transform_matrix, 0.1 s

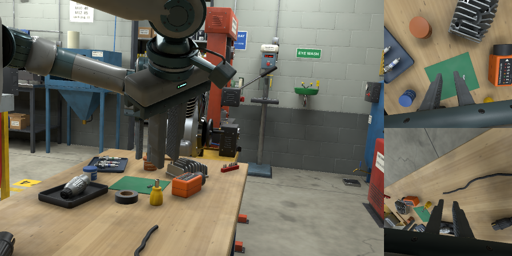R 691 -258 204, -11 48 -87, -60 -73 -32, 22. L 532 196 81, 0 0 -100, 96 -27 -1, 28. Base. Camera 815 -845 352, -14 98 -16, 99 15 6
right matrix: 0.789 -0.604 -0.114 0.691 -0.490 -0.730 0.476 -0.258 -0.371 -0.319 -0.872 0.204; gripper: 0.022
left matrix: 0.270 0.963 -0.005 0.532 0.963 -0.270 0.003 0.196 0.002 -0.005 -1.000 0.081; gripper: 0.028
base: 0.000 0.000 0.000

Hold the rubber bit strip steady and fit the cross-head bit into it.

right matrix: 0.436 -0.891 -0.130 0.727 -0.712 -0.429 0.556 -0.299 -0.551 -0.150 -0.821 0.196
left matrix: 0.393 0.919 -0.001 0.556 0.919 -0.393 -0.003 0.145 -0.003 0.000 -1.000 0.071
